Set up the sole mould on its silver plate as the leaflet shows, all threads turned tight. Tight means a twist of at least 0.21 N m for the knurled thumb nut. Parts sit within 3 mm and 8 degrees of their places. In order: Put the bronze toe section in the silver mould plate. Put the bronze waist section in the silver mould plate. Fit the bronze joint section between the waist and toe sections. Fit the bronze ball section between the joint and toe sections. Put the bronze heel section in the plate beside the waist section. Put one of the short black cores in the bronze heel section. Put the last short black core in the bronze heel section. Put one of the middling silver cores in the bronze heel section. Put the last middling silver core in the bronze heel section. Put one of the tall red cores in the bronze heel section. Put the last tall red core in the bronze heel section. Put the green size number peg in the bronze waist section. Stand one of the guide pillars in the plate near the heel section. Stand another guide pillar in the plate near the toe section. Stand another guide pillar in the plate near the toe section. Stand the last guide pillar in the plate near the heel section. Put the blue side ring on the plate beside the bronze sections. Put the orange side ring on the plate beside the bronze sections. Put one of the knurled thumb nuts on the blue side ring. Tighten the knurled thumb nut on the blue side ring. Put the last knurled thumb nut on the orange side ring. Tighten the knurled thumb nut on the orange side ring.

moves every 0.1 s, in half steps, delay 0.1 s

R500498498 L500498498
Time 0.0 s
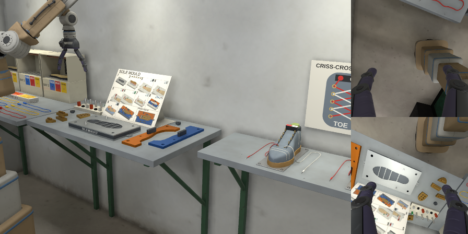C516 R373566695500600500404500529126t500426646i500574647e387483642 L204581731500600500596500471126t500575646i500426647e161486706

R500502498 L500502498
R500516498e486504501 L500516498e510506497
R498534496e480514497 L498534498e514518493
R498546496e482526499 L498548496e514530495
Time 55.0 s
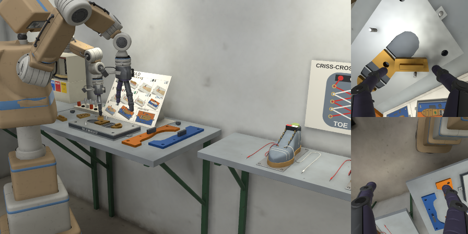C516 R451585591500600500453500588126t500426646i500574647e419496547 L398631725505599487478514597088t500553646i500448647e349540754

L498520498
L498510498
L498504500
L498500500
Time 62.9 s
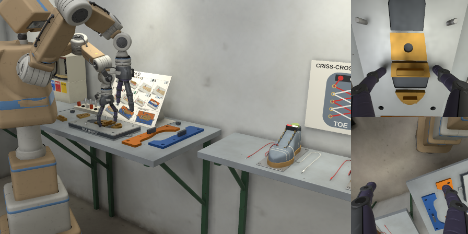C516 R451585591500600500453500588126t500426646i500574647e419495547 L412638702499600499557501582091t500554646i500446646e373540729

L477472514500490500500
L456472527500478500500
L437480540500468500500
L423484547498462500500
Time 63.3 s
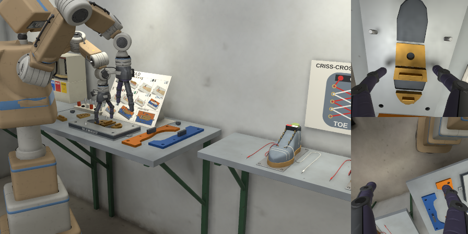C516 R451585591500600500453500588126t500426646i500574647e419495547 L406633706499600500548501588091t500554646i500447646e370537733

L421488549498460500500
L423490547500460500500
L423492547500460502500
L423492547500460502500e435496548
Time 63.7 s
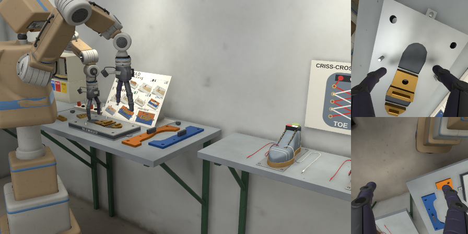C516 R451585591500600500453500588126t500426646i500574647e419496547 L390631716500600499521501598091t500554646i500447646e357536748

L423494547500460500500e429498547
L423494547500460500500e425502543
L425496547500460502500e424504537
L423496547500460502500
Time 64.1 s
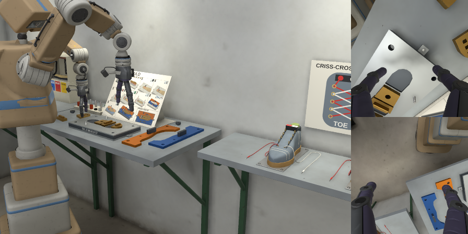C516 R451585591500600500453500588126t500426646i500574647e419495547 L372630727501600499488501599091t500554646i500447646e337536760

L423498547500460502500
L425500545500462500500
L425502547500462500500
L425502547500460502500
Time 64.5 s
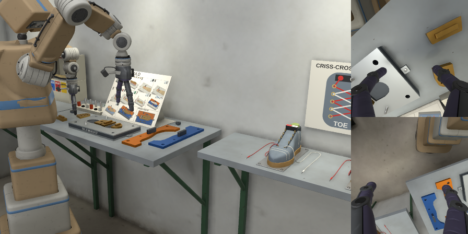C516 R451585591500600500453500588126t500426646i500574647e419496547 L358630736501600499464501593091t500554646i500447646e322538764

L425504545502460502500
L425510545502460502500
L429516543502464500500
L446524532500472500500
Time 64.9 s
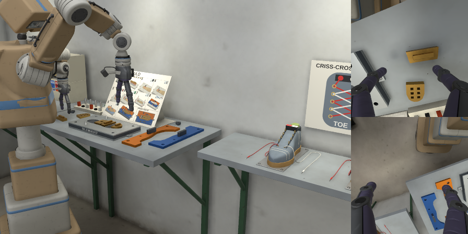C516 R451585591500600500453500588126t500426646i500574647e419496547 L341633747501600500436501577091t500554646i500447646e294547764

L465528520502482500500
L485518509502492502500
L496504500
hold
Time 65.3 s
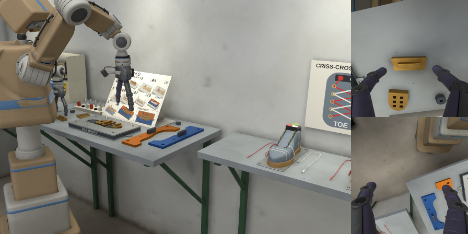C516 R451585591500600500453500588126t500426646i500574647e419496548 L337637750500600500430500571091t500554646i500447646e289550763

hold
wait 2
L500496498
L502496496
hold
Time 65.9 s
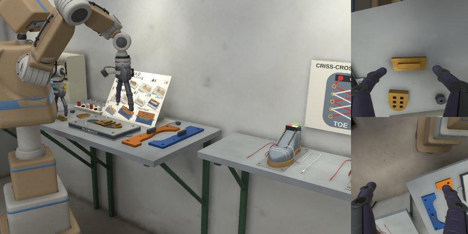C516 R451585591500600500453500588126t500426646i500574647e419496548 L337637749500600500430500571091t500554646i500447646e290550763

hold
hold
L498510498
L498522500
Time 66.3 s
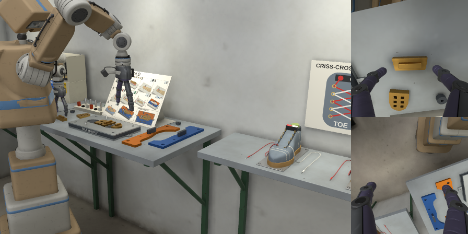C516 R451585591500600500453500588126t500426646i500574647e419496548 L337637749500600500430500572091t500554646i500447646e290550763

L498526500
L498524498
L498518496
L498512498
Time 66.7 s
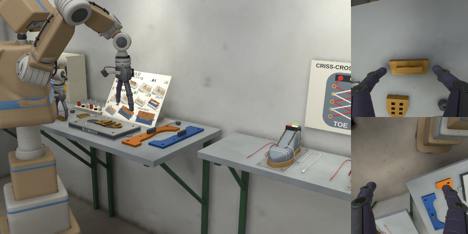C516 R451585591500600500453500588126t500426646i500574647e419496548 L337643749500600500430500572091t500554646i500447646e291550764

hold
hold
hold
Lt500496500i500506500
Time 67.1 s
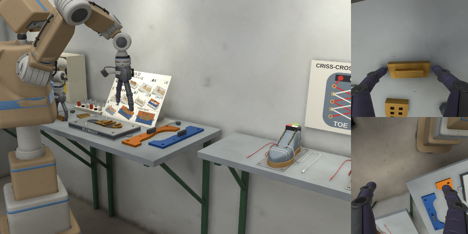C516 R451585591500600500453500588126t500426646i500574647e419496548 L337644749500600500430500572091t500554646i500447646e292551764

hold
hold
Lt500498500i500505500
Lt500498500i500505500
Lt500503500i500505500
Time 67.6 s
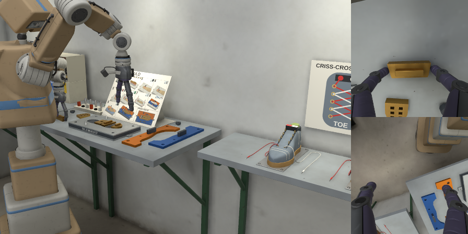C516 R451585591500600500453500588126t500426646i500574647e419496548 L337644749500600500430500572081t500550646i500452646e292551764

Lt500501500
Lt500492500i500514499
Lt500482499i500526497
Lt500477497i500534493
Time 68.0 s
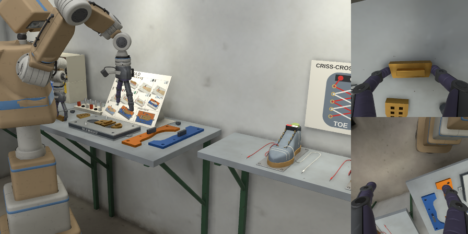C516 R451585591500600500453500588126t500426646i500574647e419496548 L337644749500600500430500572074t500548646i500457646e292551764

Lt500478497
Lt500474496i500535491
L502488496
L507474491500504500500
L527460480500512500500
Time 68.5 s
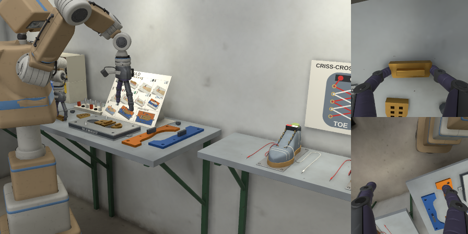C516 R451585591500600500453500588126t500426646i500574647e419496548 L337642749500600500431500572072t500547646i500458646e292550764

L548456465500524500500
L567458455500534500500
L575464451500538500500
L575470449500538500500
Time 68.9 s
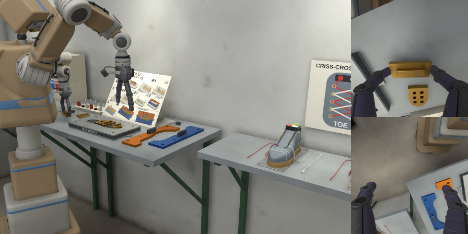C516 R451585591500600500453500588126t500426646i500574647e419495548 L350635741500600500448500585072t500547646i500458646e309544766

L573472449500536500500
L573476449500536500500e603468479
L573478449500538500500
L575478449500540500500
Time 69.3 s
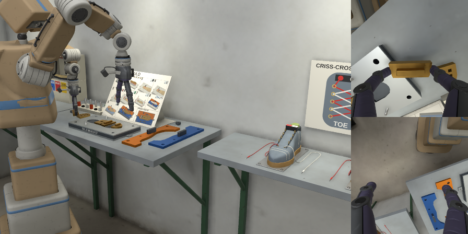C516 R451585591500600500453500588126t500426646i500574647e419495547 L366631731500600501473499596072t500547646i500458646e331538762

L575480449498538500500
L575482449498538498500
L575484449500538498500
L575486451500538498500
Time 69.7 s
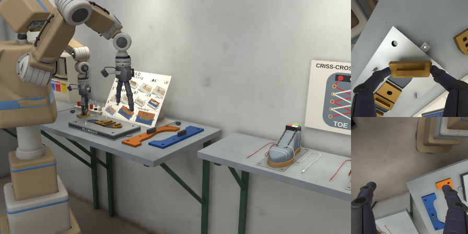C516 R451585591500600500453500588126t500426646i500574647e419495547 L380628722500600500497500600072t500547646i500458646e344536757

L573488451500536500500e569488445
L571490451500536498500e564486440
L573490451500538498500e562496438
L575492451500538498500e558500436
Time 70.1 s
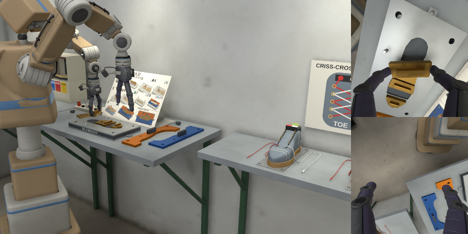C516 R451585591500600500453500588126t500426646i500574647e419496547 L397627712499600500525500597072t500547646i500458646e359534745

L573498453500536498500e555502430
L573504451500538498500
L571512453500536498500
L558522462502530498500
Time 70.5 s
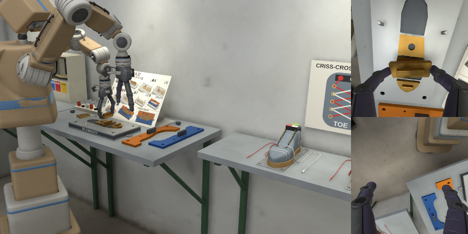C516 R451585591500600500453500588126t500426646i500574647e419495547 L412627701499600499550501587072t500547646i500458646e371534731

L535530478502518498500
L513526491500510498500
L502512500
hold
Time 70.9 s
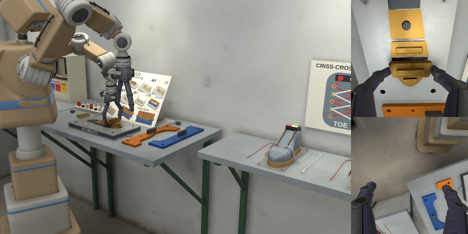C516 R451585591500600500453500588126t500426646i500574647e419495547 L420633697499600500560501580072t500547646i500458646e377539721

hold
hold
hold
hold
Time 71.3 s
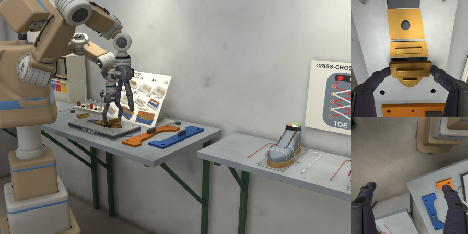C516 R451585591500600500453500588126t500426646i500574647e419495547 L420634697500600500560501580072t500547646i500458646e377539721

L494496502
L494496504
hold
hold
hold
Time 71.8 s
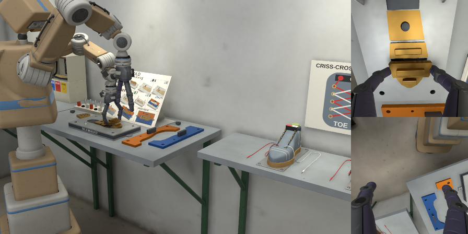C516 R451585591500600500453500588126t500426646i500574647e419495547 L419634697500600500560501580072t500547646i500458646e377539722

L496502498502500502500
L494508496504500504500
L494510496504500506500
L496508498504500506500
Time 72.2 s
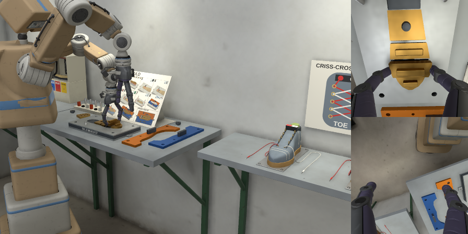C516 R451585591500600500453500588126t500426646i500574647e419495547 L419636697497600502560501580072t500547646i500458646e378540719

L498506500
L498502500
L498498500
L498496500498500498500
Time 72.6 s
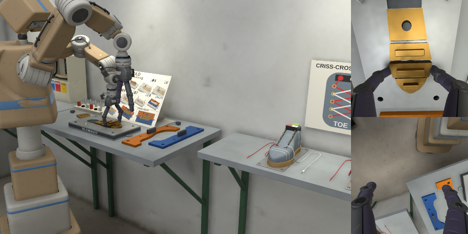C516 R451585591500600500453500588126t500426646i500574647e419495547 L419637697495600503560501580072t500547646i500458646e379542717

L498498500498500496500
L496498500496500494500
L494498500496500494500
L494498502
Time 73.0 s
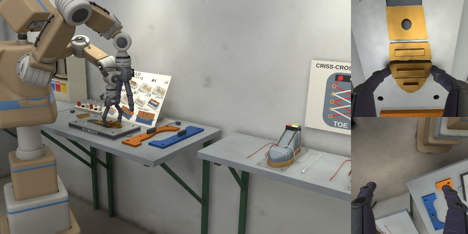C516 R451585591500600500453500588126t500426646i500574647e419495547 L419638697499600500560501580072t500547646i500458646e378542720

L496498502498500498500
hold
hold
Lt500481498i500527495
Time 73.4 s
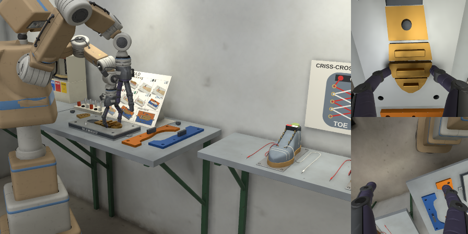C516 R451585591500600500453500588126t500426646i500574647e419495547 L419638697499600499560501580072t500547646i500458646e377542721

Lt500494500i500510499
Lt500501500i500499500
L496498500t500503500i500497500
Lt500504500i500495500
Lt500506500i500491500
Li500490500
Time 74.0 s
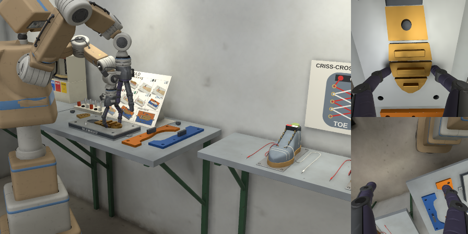C516 R451585591500600500453500588126t500426646i500574647e419495547 L419638697499600499560501580078t500550646i500456646e377542721

Lt500501500i500491500
Lt500498500i500494500
Li500499500
Li500502500
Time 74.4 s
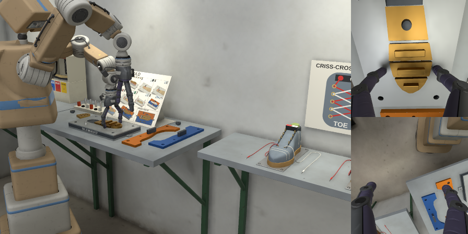C516 R451585591500600500453500588126t500426646i500574647e419495547 L419638697499600499560501580091t500553646i500445646e377542721

hold
L496494502i500503500
L492480507500504500500
L487466513500510500500
L474466528500522500500
L463472543500534500500
